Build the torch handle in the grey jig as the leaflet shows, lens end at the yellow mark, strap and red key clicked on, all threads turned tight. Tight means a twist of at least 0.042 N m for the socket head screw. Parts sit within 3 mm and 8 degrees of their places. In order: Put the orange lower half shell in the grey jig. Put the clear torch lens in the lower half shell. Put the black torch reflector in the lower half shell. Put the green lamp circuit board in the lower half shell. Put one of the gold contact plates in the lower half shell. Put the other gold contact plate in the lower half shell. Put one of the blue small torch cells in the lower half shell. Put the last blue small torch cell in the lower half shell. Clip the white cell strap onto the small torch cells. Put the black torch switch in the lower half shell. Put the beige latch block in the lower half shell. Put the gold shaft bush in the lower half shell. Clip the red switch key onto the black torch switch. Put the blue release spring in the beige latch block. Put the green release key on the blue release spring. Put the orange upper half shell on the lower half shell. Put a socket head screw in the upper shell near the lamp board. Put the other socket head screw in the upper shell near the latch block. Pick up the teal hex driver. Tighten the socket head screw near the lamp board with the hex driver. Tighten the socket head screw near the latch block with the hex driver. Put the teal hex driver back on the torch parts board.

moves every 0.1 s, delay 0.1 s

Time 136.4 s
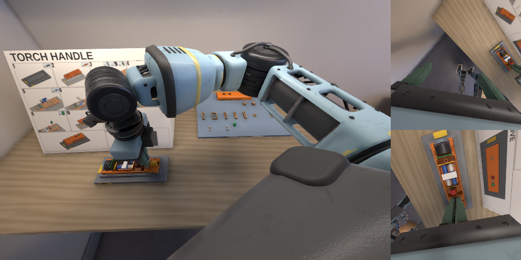C548 R464588301500600501497499600005e535538331 L395537253500600501582499557110e379511183 E466548

R500505500
R500504500
hold
hold
hold
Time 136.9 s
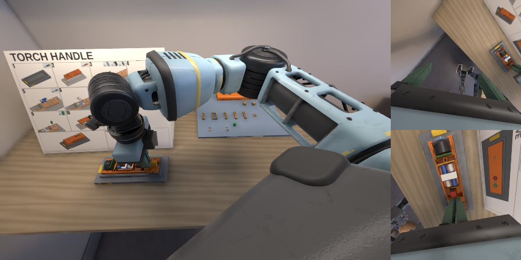C548 R464590301500600501497499600005e535539331 L395537253500600501582499557110e379511183 E466548

R500500500500500500510
R500500500500500500508
hold
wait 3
R500492500
R503485502
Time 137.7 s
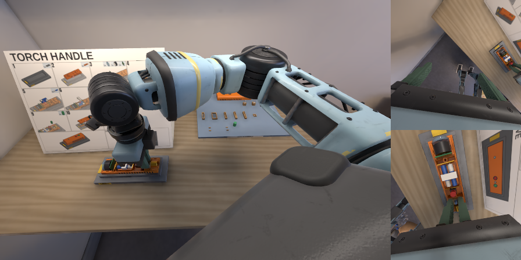C548 R464590301500600501497499600013e535539331 L395537253500600501582499557110e379511183 E466548

R514483509
R527486516e531492508
R541490526e546493509
R552496533500500500511e560499508
R558500536e568504504
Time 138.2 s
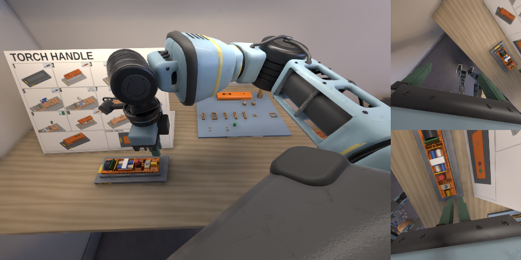C548 R476583308500600501497499600013e548535334 L395537253500600501582499557110e379511183 E466548

R560502536e569505498
R559502536e566503492
R558502536e562502486
R558502536e559502481
R556503535
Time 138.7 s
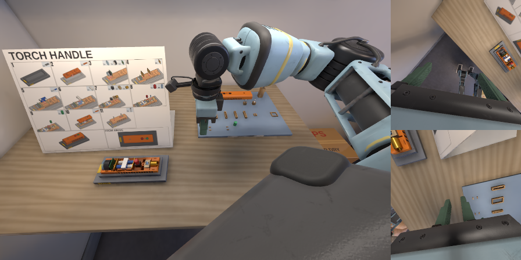C548 R508583328499600501497499600024e585537331 L395536253500600501582499557110e379510183 E466548

R549506530
R542508526
R532510520
R522512514
R511512507
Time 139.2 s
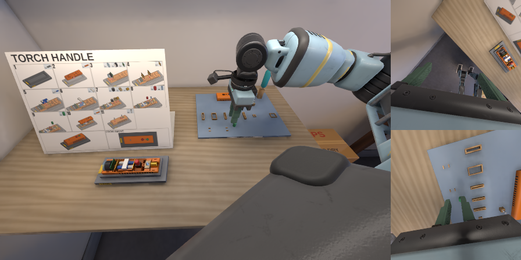C548 R534587344499600501497499600024e607540321 L395538253500600501582499557110e379511183 E466548

R503509503
R501505501
hold
hold
hold
